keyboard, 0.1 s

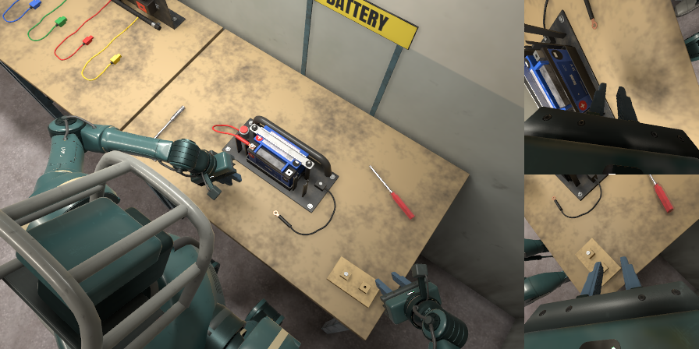R 261 973 134, -22 82 53, 93 1 37, 32. L -116 1010 413, 45 89 7, -88 45 -16, 20. Base. Camera 1861, -3 92 39, 100 4 0

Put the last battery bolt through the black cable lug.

R> d3 f2 s5 L> d19 r2 s17 k4 q3 l1
